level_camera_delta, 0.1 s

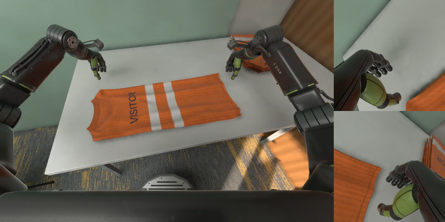R 315 433 518, 0 99 -14, -1 14 99, 50, tips 15 14 124, 21 79 125, 4 79 125, -12 79 122, -28 82 109. L -324 432 517, 0 99 -14, -1 -14 -99, 50, tips 15 -14 124, 21 -79 125, 4 -79 125, -13 -80 121, -27 -81 109. Base. Head 0 56. Camera 1319, 0 83 56, 100 0 0

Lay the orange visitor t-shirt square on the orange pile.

R500501501500500500500t500500500i500500500m500500500r500500500l500500500 L500501501500500500501t500500500i500500500m500500500r500500500l500500500 B495551441
